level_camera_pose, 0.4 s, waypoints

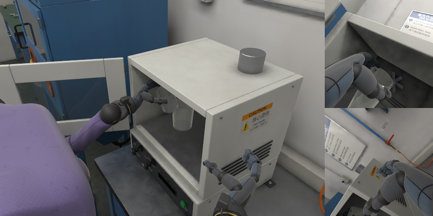R 149 436 446, -29 -11 95, 96 4 29, 83, tips 17 -11 104, 26 92 107, 7 92 107. L 3 474 828, 100 7 -4, -6 36 -93, 61, tips 16 -3 106, 26 -80 107, 7 -80 107. Camera 834, 0 55 84, 100 1 0
R537609362471489595596504529083t500500500i500500500m500500500 L501619457600507496494536407061t500500500i500500500m500500500

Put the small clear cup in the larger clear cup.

L512619468600502500500541409047t499486500i500511500m500505500
